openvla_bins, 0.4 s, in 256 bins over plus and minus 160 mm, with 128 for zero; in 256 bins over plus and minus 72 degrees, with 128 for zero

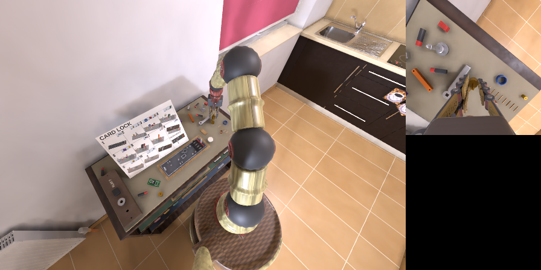R 76 -137 1070, 0 53 85, 99 13 -8, 22. Base. Camera 901, 0 -54 -84

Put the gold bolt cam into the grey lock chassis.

95 164 95 127 144 152 26 128 128 128
